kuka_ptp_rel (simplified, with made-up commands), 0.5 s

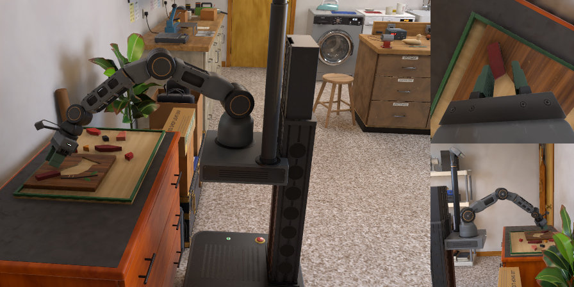R joints -15 55 72 37 23 127, 698 215 76, 47 36 -80, 60 -80 -1, 35. Torso joints 444. Base. Camera 47 1514 755, 5 -91 -41, -100 -7 1

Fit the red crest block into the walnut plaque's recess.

PTP_REL {A1 8.01, A2 -2.91, A3 2.74, A4 -14.29, A5 0.61, A6 19.00}
